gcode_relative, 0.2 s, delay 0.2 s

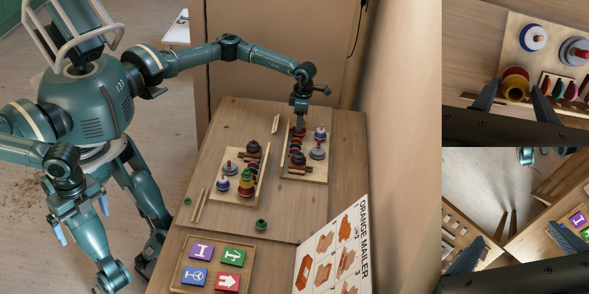R 392 -278 261, 0 0 -100, 0 100 0, 110. L 426 588 90, 0 0 -100, 51 -86 0, 55. Base. Camera 1112 -556 1088, -52 55 -65, 74 68 -2

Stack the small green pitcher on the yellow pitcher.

T2 G91 G1 X0.0 Y0.0 Z8.9 A0.0 B0.0 C0.0 S56.9
